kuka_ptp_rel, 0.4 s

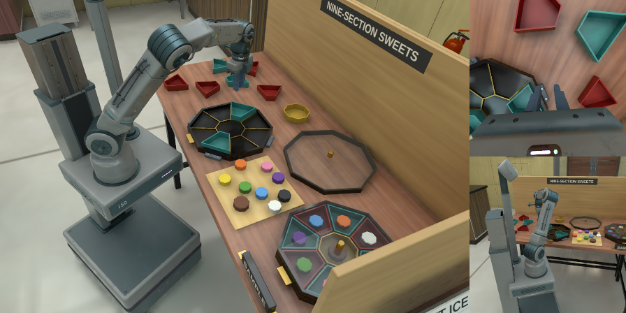R joints -41 35 54 86 -28 74 -86, 187 522 84, -1 0 -100, -6 100 0, 25. Torso joints 325. Base. Camera 914 -368 790, -46 56 -69, 75 66 3

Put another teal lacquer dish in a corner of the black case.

PTP_REL {A1 -13.08, A2 2.58, A3 -4.84, A4 -6.89, A5 0.53, A6 2.04, A7 20.73}
